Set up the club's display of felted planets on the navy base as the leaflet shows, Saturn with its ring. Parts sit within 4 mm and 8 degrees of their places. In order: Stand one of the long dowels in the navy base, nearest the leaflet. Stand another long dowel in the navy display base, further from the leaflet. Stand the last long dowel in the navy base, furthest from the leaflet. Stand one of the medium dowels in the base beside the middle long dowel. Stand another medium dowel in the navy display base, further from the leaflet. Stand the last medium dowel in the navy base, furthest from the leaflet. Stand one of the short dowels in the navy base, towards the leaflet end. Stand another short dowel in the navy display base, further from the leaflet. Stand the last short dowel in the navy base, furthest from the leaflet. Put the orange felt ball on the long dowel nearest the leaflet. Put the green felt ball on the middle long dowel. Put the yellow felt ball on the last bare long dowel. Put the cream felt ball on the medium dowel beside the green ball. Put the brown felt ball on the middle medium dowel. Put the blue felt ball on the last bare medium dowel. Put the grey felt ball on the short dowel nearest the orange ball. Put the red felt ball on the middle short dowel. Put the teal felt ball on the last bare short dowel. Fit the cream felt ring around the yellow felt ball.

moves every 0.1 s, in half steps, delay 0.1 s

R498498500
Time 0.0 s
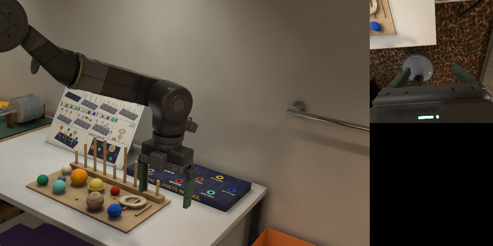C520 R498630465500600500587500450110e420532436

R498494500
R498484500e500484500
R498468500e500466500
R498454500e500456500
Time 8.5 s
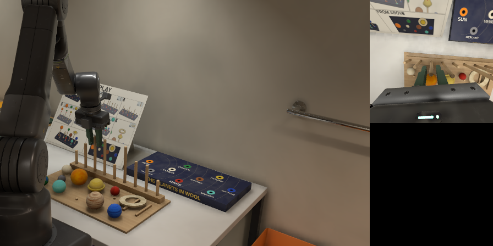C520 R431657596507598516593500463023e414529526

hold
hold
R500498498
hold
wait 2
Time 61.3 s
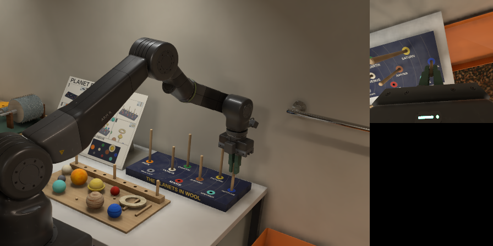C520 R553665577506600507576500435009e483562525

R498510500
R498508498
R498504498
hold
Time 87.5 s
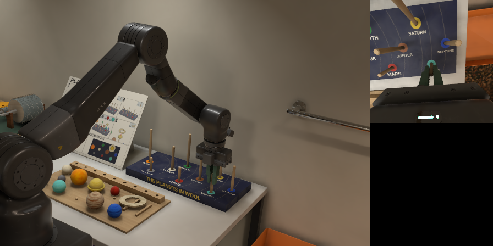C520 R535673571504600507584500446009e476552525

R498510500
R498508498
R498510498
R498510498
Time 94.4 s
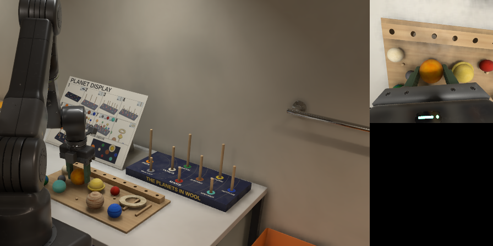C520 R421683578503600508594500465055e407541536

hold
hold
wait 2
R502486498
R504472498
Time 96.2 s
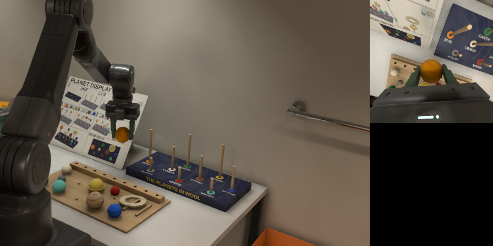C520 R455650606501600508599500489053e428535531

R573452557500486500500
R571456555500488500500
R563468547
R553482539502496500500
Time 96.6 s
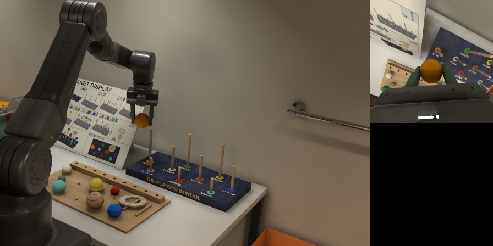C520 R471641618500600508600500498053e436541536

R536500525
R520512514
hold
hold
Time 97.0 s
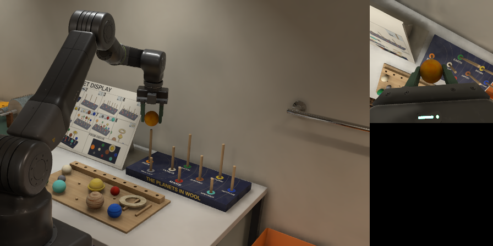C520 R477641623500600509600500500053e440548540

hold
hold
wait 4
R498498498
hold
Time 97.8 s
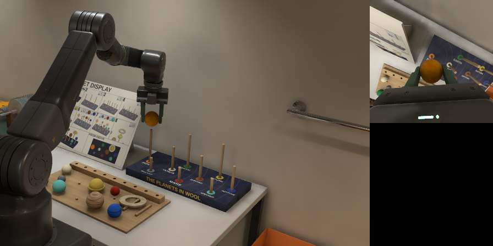C520 R477641623500600509600500499053e440548540

R500498498
hold
R502504498
R500512498
R500520498
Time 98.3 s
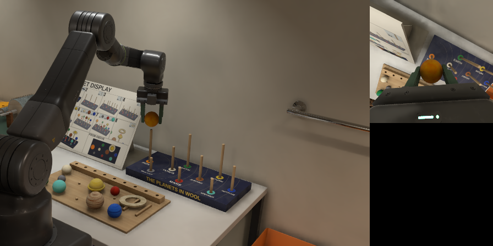C520 R477642624500600509600500499053e440549540

R500522498
R500524498
R500526498
R500522498
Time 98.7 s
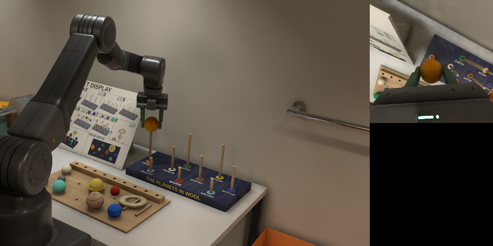C520 R477647624500600509600500499053e440551542

R500514498
R500506496
hold
hold
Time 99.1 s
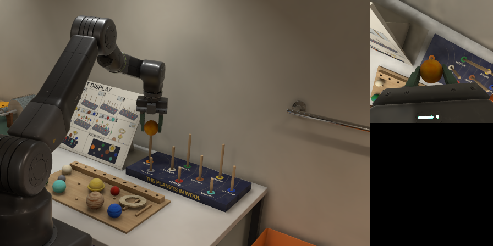C520 R477650624500600509600500499053e441552542

hold
R500500498500500500517
hold
hold
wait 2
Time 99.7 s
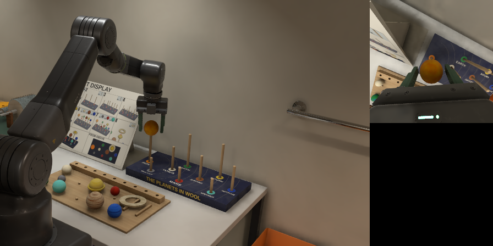C520 R477651624500600509600500499070e441552543

hold
R500490498
R500478498
R500458498
R500440498
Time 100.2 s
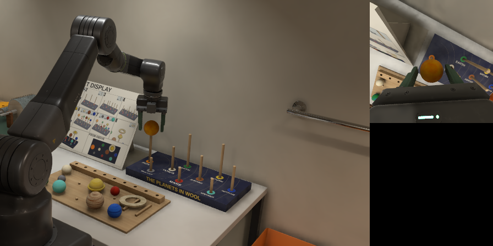C520 R477649624500600509600500499070e441551542

R484436488500502500500
R456448471
R427468455500502500482
R411488447500504500500
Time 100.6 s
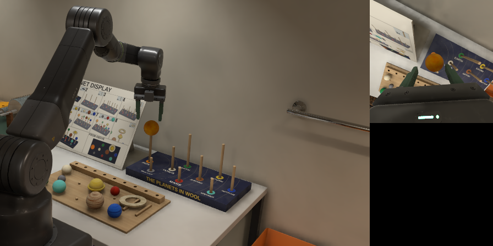C520 R473637621500600509600500498070e438544537

R407504443500506500500
R407510443500508500500
R407514443498510500500
R407516443498510500500
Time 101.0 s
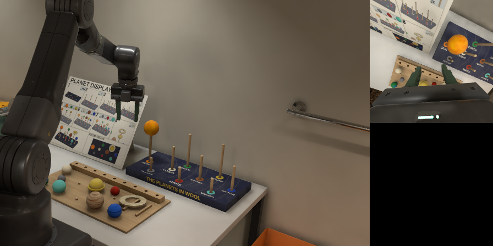C520 R452638608501600509600500493052e425530526

R407518443500510500500
R409520443500510500500
R409526443500510502500
R411530445500510502500
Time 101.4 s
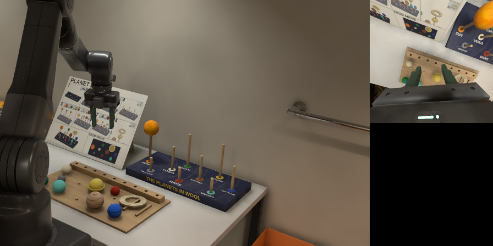C520 R432642597502600509599499486052e415525520

R413534445500508500500
R413540445500508500500
R415548447500508502500
R419554451500508502500
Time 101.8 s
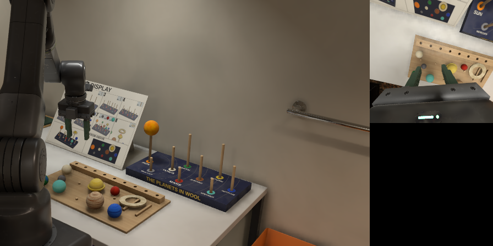C520 R413650585502600509598499479052e405524518

R425558453500508500500
R429562455500506500500
R439560461500504502500
R454556469
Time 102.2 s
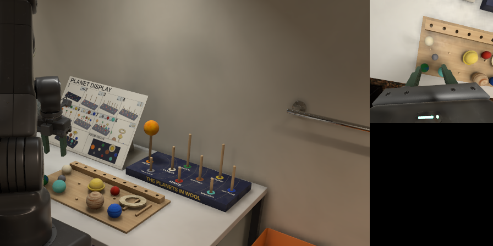C520 R397663576503600509597499474052e394528521

R470546478
R484536486500500500500
R494522494
hold
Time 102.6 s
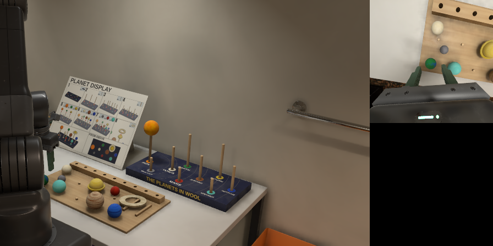C520 R392672572503600508596500473052e390532524

R500500498
hold
hold
R502514500
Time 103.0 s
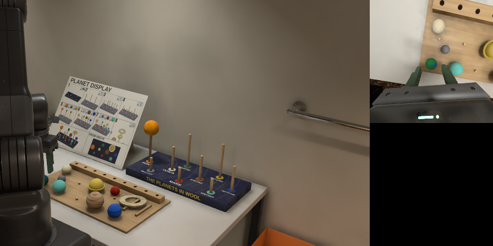C520 R391673572503600509596500473052e390533524

R500530502
R500544502
R500548500
R502540496
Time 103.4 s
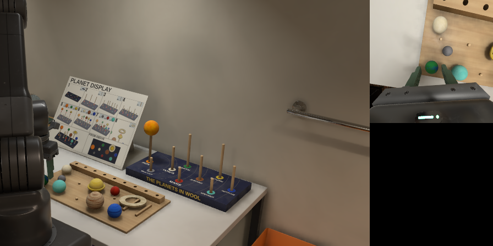C520 R391681573503600508596500473052e388537528

R502528496
hold
hold
R500498498
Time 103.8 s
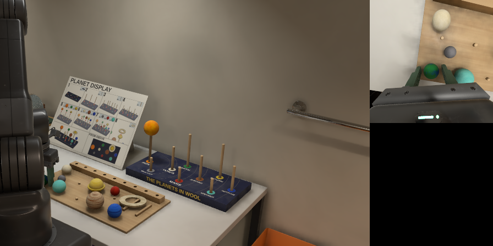C520 R391686573503600508596500473052e387542532

R500498498500500500482
hold
hold
hold
hold
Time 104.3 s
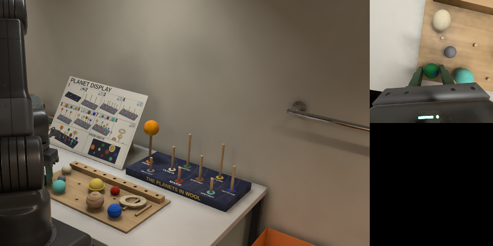C520 R391686573503600508596500473037e387542532

hold
hold
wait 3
R502486498
R504474500
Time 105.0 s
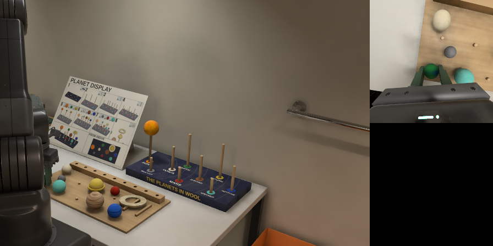C520 R391685573503600508596500473035e387541532

R518460504
R536450509
R560444519500502500500
R576446527500506500500
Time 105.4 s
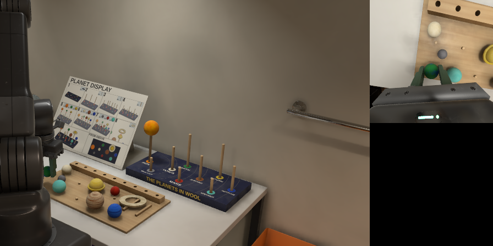C520 R396677574503600508596500473035e391537529

R586448531500508500500
R590450533500508500500
R592452533500508500500
R592452531500508500500
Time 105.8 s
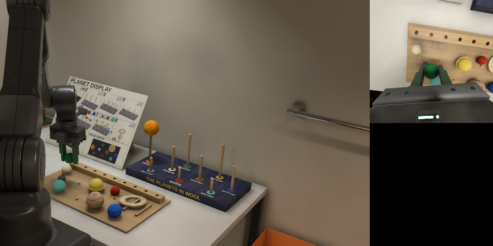C520 R417665582502600508595500467035e407530526

R594452531500508500500
R594454531500510498500
R594456533500510498500
R594456533500510498500
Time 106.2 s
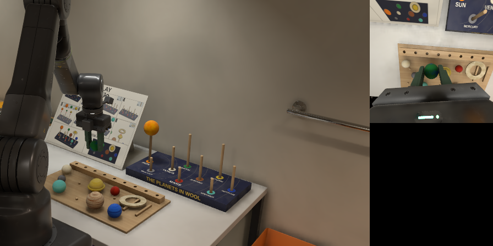C520 R435656589503600508592500462035e416528525

R594458533502512500500
R594460531502512500500
R596462531500510500500
R596464533500510498500
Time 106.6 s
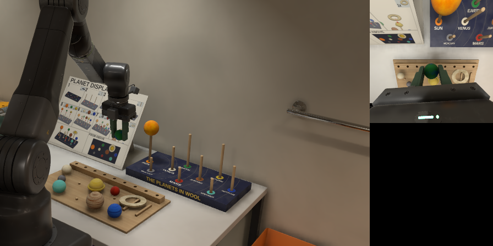C520 R455648596503600508589500455035e426529525

R599466535500510498500
R599470535500510500500
R599474535500510500500
R599478535500510500500
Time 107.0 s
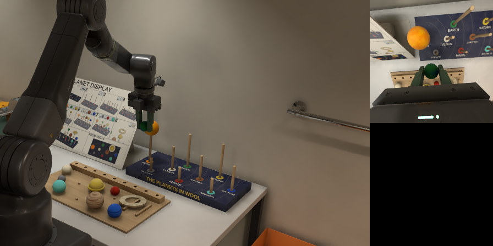C520 R476641604504600507586500448035e436534528

R601484535502508498500
R603490535502506498500
R598496533500506500500
R592504531500506500500
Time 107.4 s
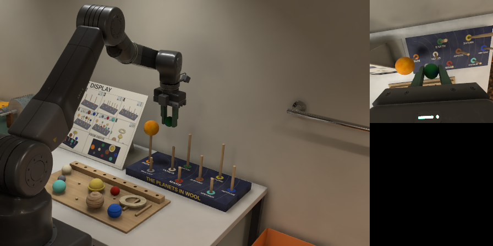C520 R497638612505600507583500444035e447544534

R578512527
R562518521
R540520513
R520522506
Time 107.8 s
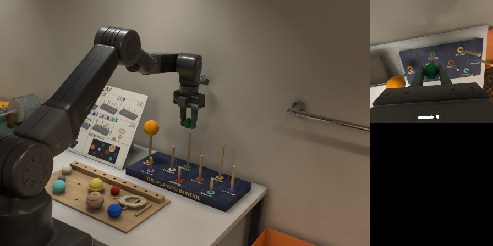C520 R513642618505600507581500442035e457558540

R506512502
hold
hold
hold
R498508498
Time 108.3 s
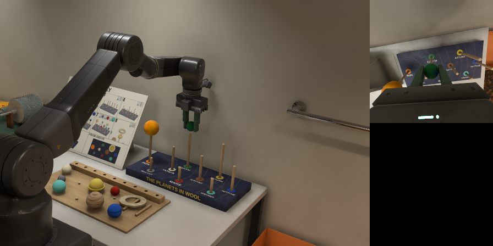C520 R514644619505600507581500442035e459562542

R498518498
R498522498
R498520498
R500524498
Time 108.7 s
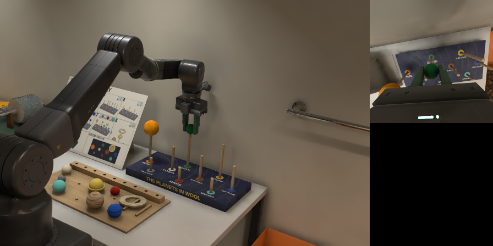C520 R514647619505600507581500442035e459563542

R500526498
R500520498
R498510498
hold
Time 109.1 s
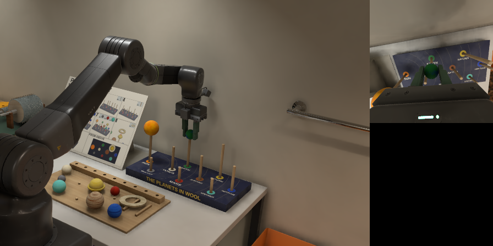C520 R514653619505600507581500442035e460565543

hold
R500498498
hold
R500498498500500500515
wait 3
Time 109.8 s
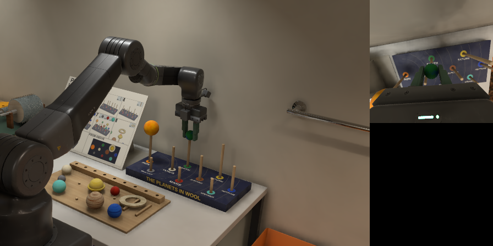C520 R514653619505600507581500442040e460565543

R498496498
R498486498
R498472498
R498452496
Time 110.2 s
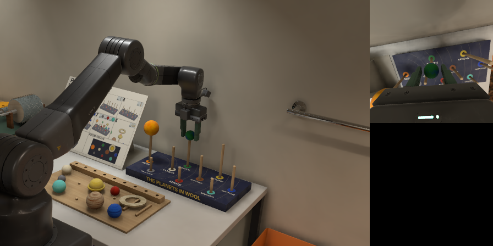C520 R514652619505600507581500442050e459565543

R492440492500500500522
R464450475
R431474455500498500500
R413498443500496500500
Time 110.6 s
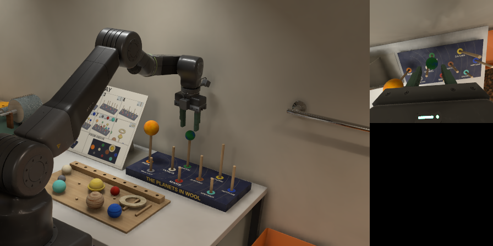C520 R509642615505600507581500442050e454552537

R411512439500496500500
R411520439500496500500
R411520439500496500500
R409522439500496500500
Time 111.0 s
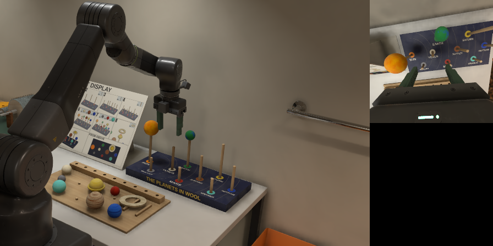C520 R490644603505600508583500444072e444537529

R411522439500496500500
R411522439498494500500
R411522441498494502500
R411522441500496502500
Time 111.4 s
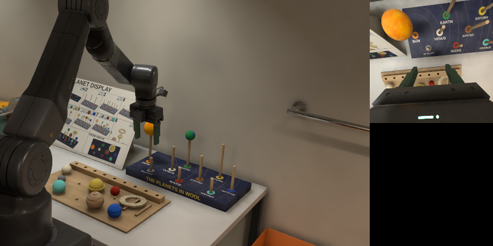C520 R474649592505600508585499447072e437531525

R411522441500496500500
R411524439500494500500
R413528441
R421536445500496502500
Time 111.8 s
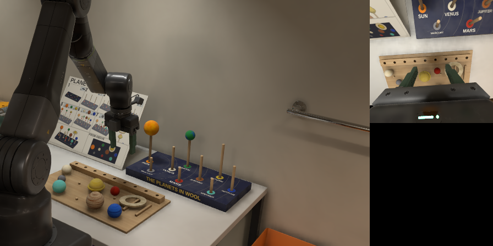C520 R455654579505600508587500450072e427525520

R429546451
R447552463
R466552474
R482544486
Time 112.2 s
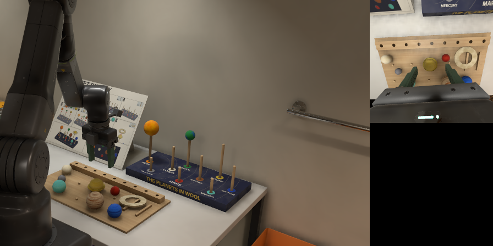C520 R440664569504600508588500452072e420525521

R492532492
R498514496
hold
R502498498
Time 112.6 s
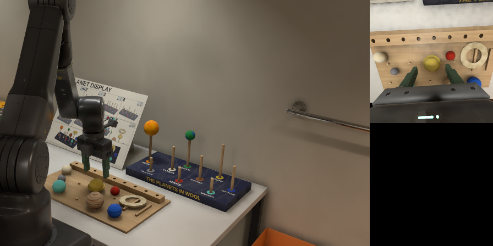C520 R438671568504600508588500452072e419529526

hold
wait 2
R500516496
R500534496
R500550496
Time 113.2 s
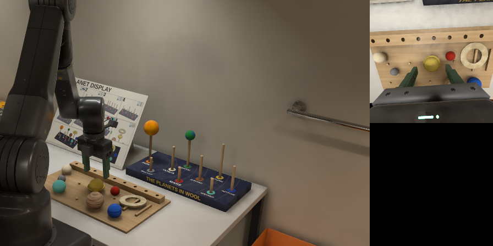C520 R438672568504600508588500452072e419530527

R500554498
R500544498
R500528498
R500512498
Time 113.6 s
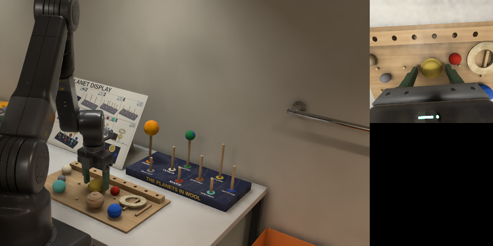C520 R438683568504600507588500452072e419538534

R500504498
hold
R500498498500500500480
hold
hold
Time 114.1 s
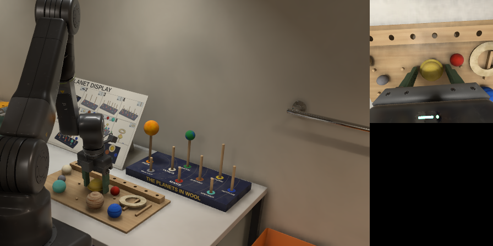C520 R438685568504600508588500452072e419539536

hold
hold
hold
hold
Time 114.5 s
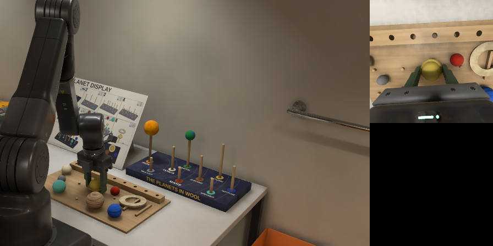C520 R438684568504600508588500452053e419539536

hold
R502486498
R504472498
R518458502
R536452507
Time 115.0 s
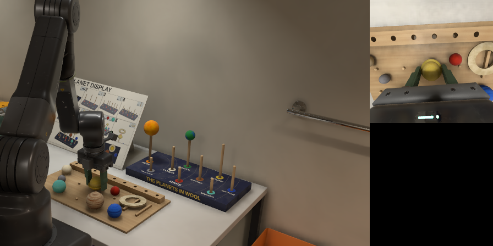C520 R438682568504600508588500452053e419537534

R560450517
R582452523500502500500
R594454527500504500500
R596456527500506500500
